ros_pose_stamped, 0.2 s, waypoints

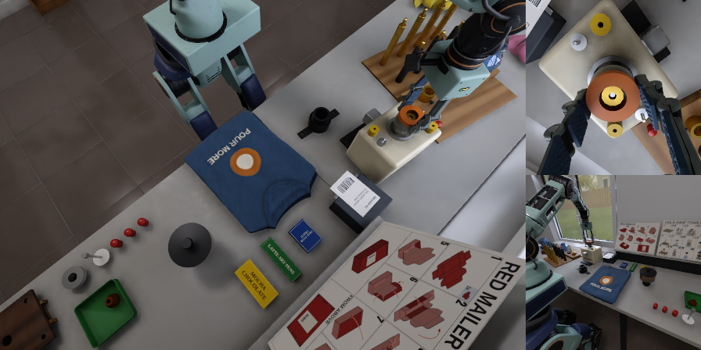R 621 190 212, 1 -1 -100, -85 53 -1, 56. Base. Camera 651 -308 759, -29 22 -93, 68 73 -4
pose: {position: {x: 0.6208, y: 0.1901, z: 0.2120}, orientation: {x: -0.485, y: 0.875, z: -0.005, w: 0.001}}
gripper: {position: 0.0564}
base: {forward: 0.0000, left: 0.0000, turn_left: 0.000}

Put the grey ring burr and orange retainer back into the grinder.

pose: {position: {x: 0.6223, y: 0.1887, z: 0.2080}, orientation: {x: -0.484, y: 0.875, z: -0.005, w: 0.001}}
gripper: {position: 0.0487}
base: {forward: 0.0004, left: -0.0003, turn_left: 0.000}
